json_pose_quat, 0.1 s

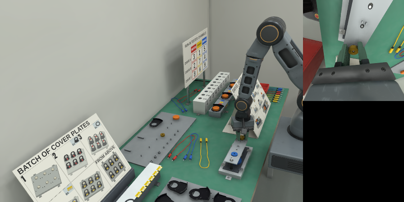R 331 2 90, 0 0 -100, 89 46 0, 25. Base. Camera 71 1154 878, 49 -75 -44, -86 -50 -11
{"arm": {"position": [0.331, 0.002, 0.090], "rotation": [0.000, 0.517, 0.856, -0.001], "gripper": 0.025}, "base": [0.000, 0.000, 0.000]}

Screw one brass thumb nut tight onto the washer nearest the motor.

{"arm": {"position": [0.330, 0.001, 0.091], "rotation": [0.000, 0.703, 0.711, -0.001], "gripper": 0.000}}
